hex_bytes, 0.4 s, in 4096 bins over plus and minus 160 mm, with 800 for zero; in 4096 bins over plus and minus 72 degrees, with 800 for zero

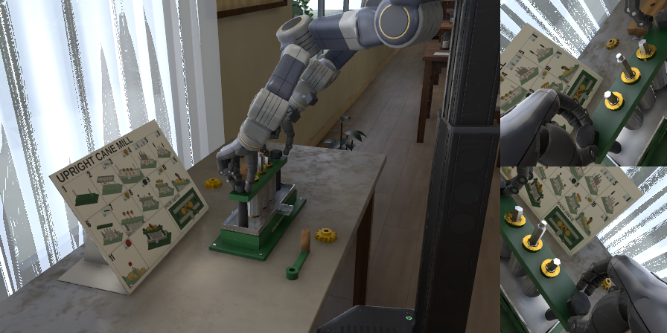R 59 451 1224, 0 100 0, -100 0 1, 38, tips 15 20 124, 23 73 125, 7 73 125, -10 40 66, -21 39 59. L -34 452 1007, 0 100 0, 66 0 -75, 24, tips 16 -28 124, 24 -66 125, 6 -66 125, -10 -40 62, -21 -40 56. Base. Camera 622, -1 37 93, 100 3 0

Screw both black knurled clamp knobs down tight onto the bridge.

8008008008008008009A58008008008008008008008008008008008008008008007FB8068037F6800991E807F47F97F88008008008008008008027F97CB7FD8067DE800800800
